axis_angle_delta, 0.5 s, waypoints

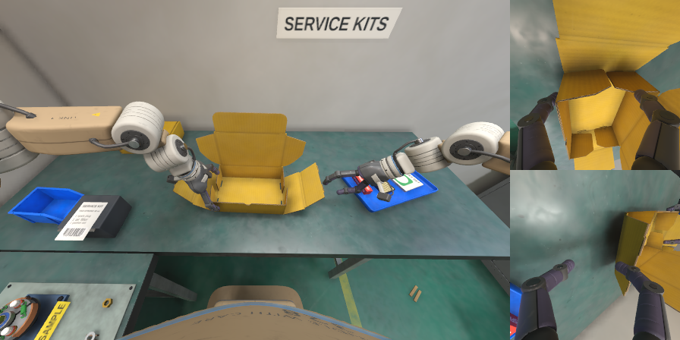R 436 -263 873, 16 62 -76, 3 77 64, 63, tips 0 -40 146, 0 39 146. L 429 128 863, 25 -25 -94, 97 10 23, 112, tips 0 69 144, 0 -61 146. Base. Head 0 48. Camera 102 -1 1332, 67 0 -75, 0 -100 0

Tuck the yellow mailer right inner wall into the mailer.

right position: 0.6 5.1 2.1; rotation: 0.50 0.72 0.49 1.0; gripper: 6.3; thumb: 0.0 0.0 0.0; index: 0.0 0.0 0.1
left position: -0.2 0.0 -0.4; rotation: -0.04 1.00 -0.03 1.4; gripper: 9.7; thumb: 0.0 -0.7 0.2; index: 0.0 0.3 0.1
